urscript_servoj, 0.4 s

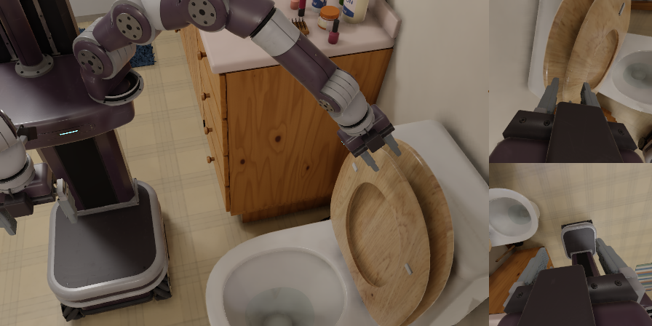R joints -33 20 16 88 0 55 33, 411 45 947, 0 0 -100, 0 -100 0, 94. L joints 55 46 9 70 -32 23 -25, 387 730 903, 16 57 -81, 12 -82 -56, 45. Torso joints 620. Camera 895 293 1604, -62 16 -77, 24 97 1
servoj([-0.5844, 0.3570, 0.2875, 1.5384, 0.0002, 0.9586, 0.5841]) # right
rq_move(0) # right
servoj([0.9559, 0.8083, 0.1570, 1.2292, -0.5512, 0.3955, -0.4298]) # left
rq_move(134) # left
set_torso([0.620])

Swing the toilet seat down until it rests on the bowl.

servoj([-0.5855, 0.3588, 0.2876, 1.5372, -0.0001, 0.9588, 0.5854]) # right
servoj([0.9628, 0.8621, 0.1493, 1.1844, -0.5446, 0.3917, -0.4415]) # left
